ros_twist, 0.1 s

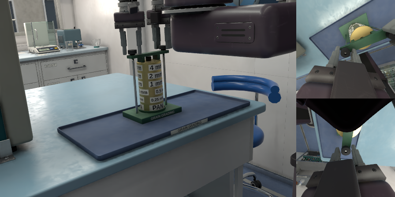R 477 -73 245, -1 0 -100, 96 29 -1, 37. L 478 59 242, 1 0 -100, -61 -79 0, 38. Base. Camera -346 617 351, 77 -57 -27, -61 -79 -6

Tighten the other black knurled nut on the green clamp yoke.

right_twist: {linear: {x: -0.003, y: -0.001, z: 0.002}, angular: {x: 0.00, y: 0.00, z: -1.22}}
right_gripper: {position: 0.022}
left_twist: {linear: {x: 0.000, y: 0.000, z: 0.000}, angular: {x: 0.00, y: 0.00, z: -1.23}}
left_gripper: {position: 0.020}
cmd_vel: {linear: {x: 0.000, y: 0.000}, angular: {z: 0.00}}
